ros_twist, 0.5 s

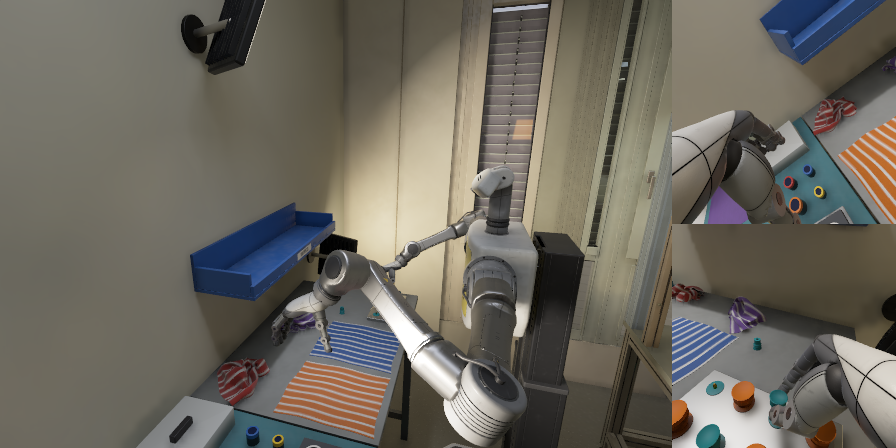R 464 -349 71, 0 48 -88, 99 9 4, 5, tips 16 35 134, 17 64 135, 7 48 68, -11 47 60. L 488 464 316, 0 0 -100, -100 0 0, 104, tips 9 10 133, 25 -112 135, 7 -113 135, -11 -113 131. Base. Camera 159 1179 831, 31 -91 -28, -95 -32 -1

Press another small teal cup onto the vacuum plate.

right_twist: {linear: {x: 0.001, y: 0.000, z: -0.012}, angular: {x: 0.00, y: 0.00, z: 0.00}}
right_gripper: {position: 0.000}
right_thumb: {thumb_x: 0.000, thumb_y: 0.000, thumb_z: 0.000}
right_index: {index_x: 0.000, index_y: 0.000, index_z: 0.000}
right_middle: {middle_x: 0.000, middle_y: 0.000, middle_z: 0.000}
right_ring: {ring_x: 0.000, ring_y: 0.000, ring_z: 0.000}
left_twist: {linear: {x: 0.001, y: 0.000, z: -0.001}, angular: {x: 0.00, y: 0.00, z: 0.00}}
left_gripper: {position: 0.104}
left_thumb: {thumb_x: 0.000, thumb_y: 0.000, thumb_z: 0.000}
left_index: {index_x: 0.000, index_y: 0.000, index_z: 0.000}
left_middle: {middle_x: 0.000, middle_y: 0.000, middle_z: 0.000}
left_ring: {ring_x: 0.000, ring_y: 0.000, ring_z: 0.000}
cmd_vel: {linear: {x: 0.000, y: 0.000}, angular: {z: 0.000}}
